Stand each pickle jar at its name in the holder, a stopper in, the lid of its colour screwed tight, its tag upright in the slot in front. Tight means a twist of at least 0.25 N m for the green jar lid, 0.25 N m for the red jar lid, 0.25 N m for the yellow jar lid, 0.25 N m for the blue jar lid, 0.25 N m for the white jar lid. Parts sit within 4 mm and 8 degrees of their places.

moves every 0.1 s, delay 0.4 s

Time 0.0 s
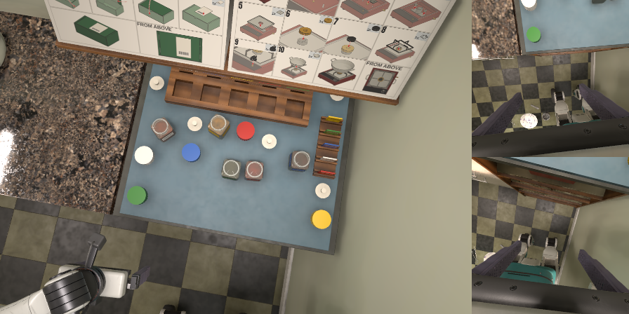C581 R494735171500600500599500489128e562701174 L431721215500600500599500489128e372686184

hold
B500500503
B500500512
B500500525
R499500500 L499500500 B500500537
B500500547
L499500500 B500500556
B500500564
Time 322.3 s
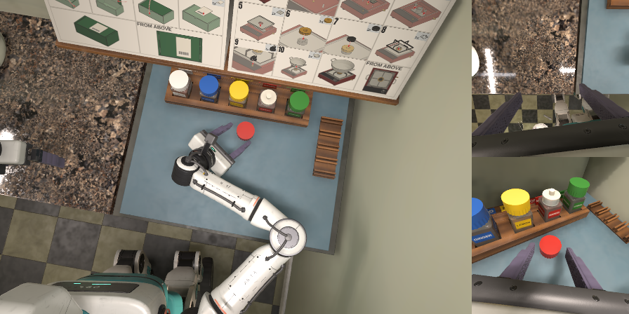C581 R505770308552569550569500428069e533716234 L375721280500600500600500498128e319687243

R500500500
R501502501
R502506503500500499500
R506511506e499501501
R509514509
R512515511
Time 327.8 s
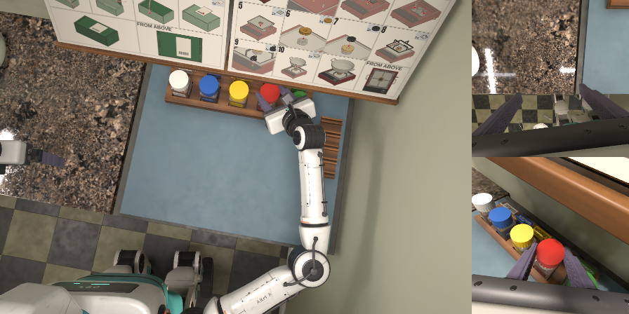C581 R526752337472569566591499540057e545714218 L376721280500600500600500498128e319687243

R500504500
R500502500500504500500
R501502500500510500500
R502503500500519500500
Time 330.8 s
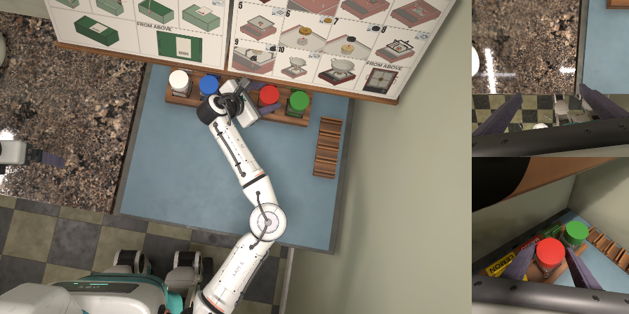C581 R529757336561569538553500415069e521711244 L376721280500600500600500498128e319687243

R499500502500468500500
R498500501500466501500
R497501501500465501500e527503465
R497501501500465500500
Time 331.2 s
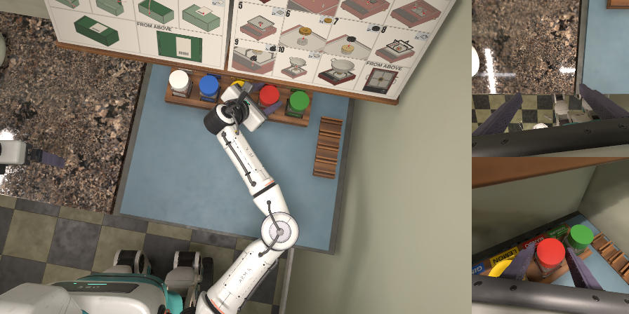C581 R529757337549569553574500433069e532710235 L375721280500600500600500498128e319687243

R497500501500467500500
R498500500500468500500
R498499500500468500500
R498500500500469500500
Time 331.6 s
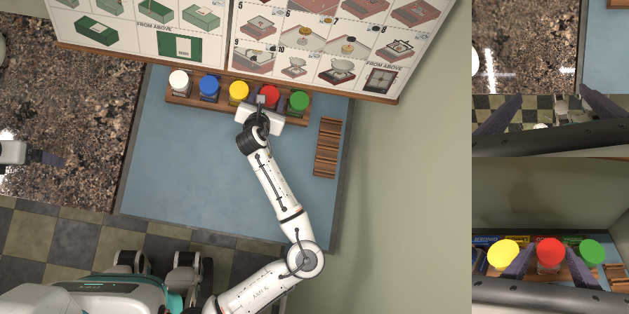C581 R527757337515569570598500479069e544712219 L376721280500600500600500498128e319687243

R497500500500470500500
R497500499500469500500
R496500499500473500500
R496500499501481500500
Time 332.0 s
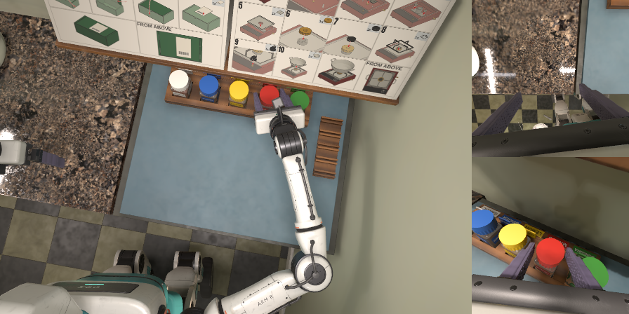C581 R527757337477570568595500531069e546715216 L376721280500600500600500498128e319687243

R498500500501490499500
R500500500500496499500
hold
hold
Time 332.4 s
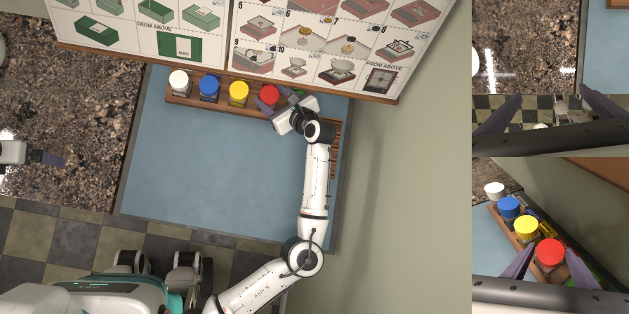C581 R526757337456569557580501561069e540718225 L376721280500600500600500498128e319687243

hold
R501500500500500500460
R501500500500500500460
R500500500500500500460
R499500500500500500460
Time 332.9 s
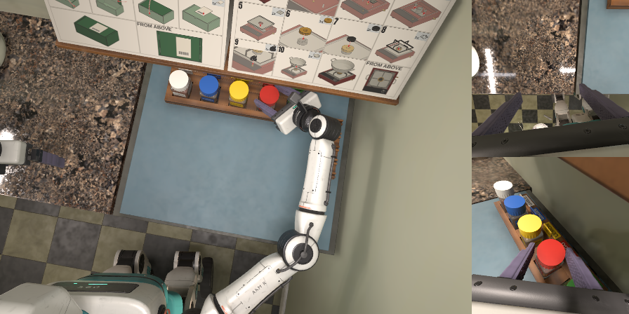C581 R525757337454569556577500563069e539717226 L376721280500600500600500498128e319687243

R500500500500500500490
R500500500500500500490
R500501500500503500490
R501501500500508500500
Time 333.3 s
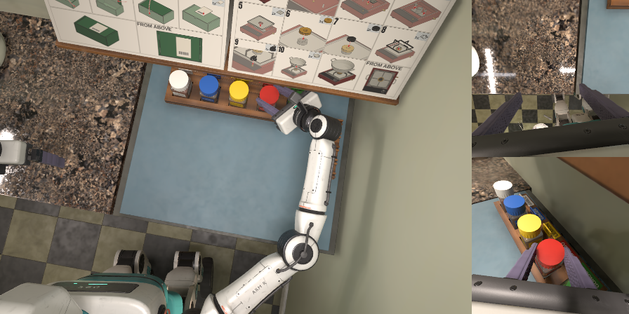C581 R526757337454569556577500563057e539717227 L376721280500600500600500498128e319687243

R502502500500516500500e513495480 Le500500500
R502502501499524500500
R503503500499528499500
R503503500499529500500
R503503500499530500500
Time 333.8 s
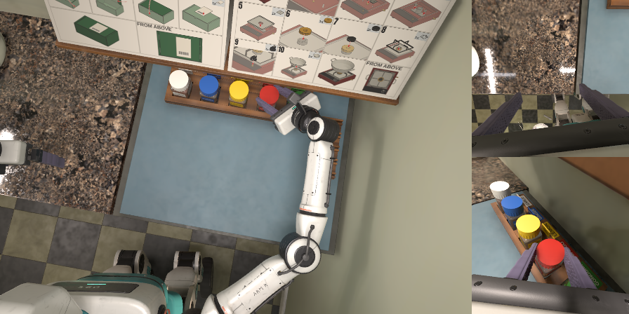C581 R526757337460569560583500556057e543717221 L376721280500600500600500498128e319687243

R502503499499530500500
R502503499499531500500e492499515
R503503499498533501500
R503503499499534501500
